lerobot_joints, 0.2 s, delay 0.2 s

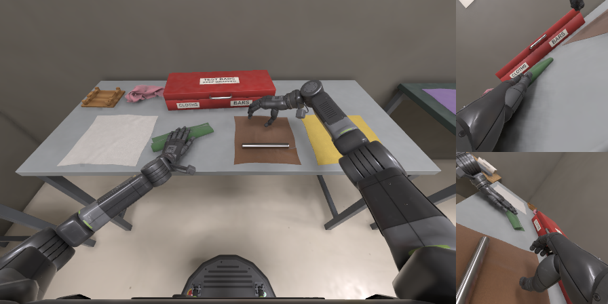R joints 67 21 -46 41 102 -68 -70, 650 -130 927, 11 33 -94, 32 88 34, 62, tips 15 8 124, 21 85 126, 4 85 125, -13 86 121, -27 88 109. L joints 27 39 -48 101 -8 -43 61, 557 189 822, 47 -6 -88, -88 9 -47, 31, tips 55 -104 74, 27 -146 94, 5 -153 102, -18 -145 97, -40 -123 85. Torso joints 309. Base. Head 0 49. Camera 84 0 1396, 64 0 -77, 0 -100 0
{"right_j1.pos": 67.0, "right_j2.pos": 21.0, "right_j3.pos": -45.7, "right_j4.pos": 41.0, "right_j5.pos": 101.6, "right_j6.pos": -67.6, "right_j7.pos": -70.4, "right_grip.pos": 65, "right_thumb_x.pos": 15.0, "right_thumb_y.pos": 8.3, "right_thumb_z.pos": 124.2, "right_index_x.pos": 20.8, "right_index_y.pos": 85.4, "right_index_z.pos": 125.5, "right_middle_x.pos": 4.2, "right_middle_y.pos": 85.4, "right_middle_z.pos": 125.0, "right_ring_x.pos": -12.6, "right_ring_y.pos": 86.4, "right_ring_z.pos": 121.2, "right_little_x.pos": -27.4, "right_little_y.pos": 88.4, "right_little_z.pos": 108.8, "left_j1.pos": 27.1, "left_j2.pos": 39.4, "left_j3.pos": -47.6, "left_j4.pos": 101.0, "left_j5.pos": -7.6, "left_j6.pos": -43.3, "left_j7.pos": 61.2, "left_grip.pos": 32, "left_thumb_x.pos": 55.3, "left_thumb_y.pos": -103.7, "left_thumb_z.pos": 74.5, "left_index_x.pos": 26.6, "left_index_y.pos": -145.9, "left_index_z.pos": 94.3, "left_middle_x.pos": 4.8, "left_middle_y.pos": -153.4, "left_middle_z.pos": 102.2, "left_ring_x.pos": -17.9, "left_ring_y.pos": -144.8, "left_ring_z.pos": 97.2, "left_little_x.pos": -39.7, "left_little_y.pos": -123.0, "left_little_z.pos": 84.9, "t1.pos": 309.3, "forward.pos": 0.0, "left.pos": 0.0, "turn_left.pos": 0.0, "pan.pos": 0.0, "tilt.pos": 48.6}

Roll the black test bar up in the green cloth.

{"right_j1.pos": 67.0, "right_j2.pos": 21.0, "right_j3.pos": -45.7, "right_j4.pos": 41.0, "right_j5.pos": 101.6, "right_j6.pos": -67.6, "right_j7.pos": -70.4, "right_grip.pos": 65, "right_thumb_x.pos": 15.1, "right_thumb_y.pos": 8.4, "right_thumb_z.pos": 124.0, "right_index_x.pos": 20.8, "right_index_y.pos": 85.2, "right_index_z.pos": 125.5, "right_middle_x.pos": 4.2, "right_middle_y.pos": 85.5, "right_middle_z.pos": 124.9, "right_ring_x.pos": -12.6, "right_ring_y.pos": 86.2, "right_ring_z.pos": 121.2, "right_little_x.pos": -27.4, "right_little_y.pos": 88.5, "right_little_z.pos": 108.7, "left_j1.pos": 30.9, "left_j2.pos": 38.5, "left_j3.pos": -48.2, "left_j4.pos": 94.7, "left_j5.pos": -3.9, "left_j6.pos": -39.7, "left_j7.pos": 58.8, "left_grip.pos": 30, "left_thumb_x.pos": 55.0, "left_thumb_y.pos": -103.7, "left_thumb_z.pos": 74.6, "left_index_x.pos": 26.5, "left_index_y.pos": -140.2, "left_index_z.pos": 99.3, "left_middle_x.pos": 4.8, "left_middle_y.pos": -153.2, "left_middle_z.pos": 102.2, "left_ring_x.pos": -18.0, "left_ring_y.pos": -144.9, "left_ring_z.pos": 97.1, "left_little_x.pos": -39.7, "left_little_y.pos": -122.9, "left_little_z.pos": 85.0, "t1.pos": 309.2, "forward.pos": -0.1, "left.pos": -0.1, "turn_left.pos": 0.0, "pan.pos": 0.0, "tilt.pos": 48.6}
